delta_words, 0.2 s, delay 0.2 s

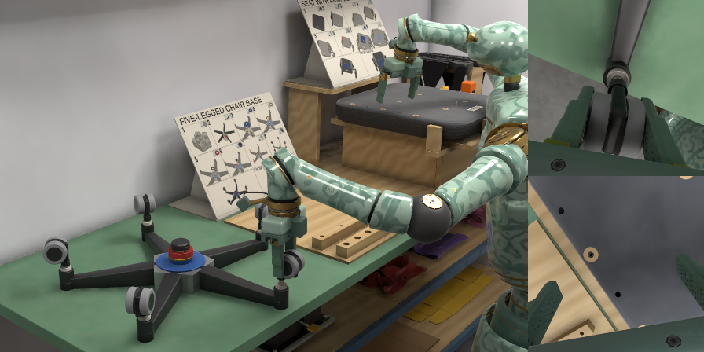R 396 484 2162, -12 97 20, 87 0 50, 110. L 44 665 1372, 2 100 -1, 47 0 88, 42. Base. Camera 758, 0 32 95, 100 0 0

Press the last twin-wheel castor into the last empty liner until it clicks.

R right 0 L down 11 close 10 B500500500
